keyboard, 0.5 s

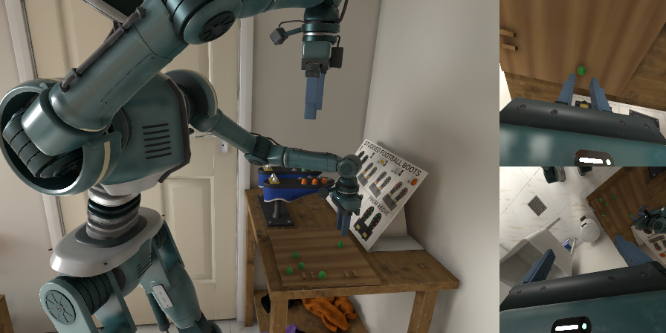R 128 96 656, 0 100 0, 28 0 96, 110. L 303 514 929, 1 100 -1, -11 1 99, 28. Base. Camera 583, 1 32 95, 100 -2 0

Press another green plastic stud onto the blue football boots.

L> d1 f14 s3
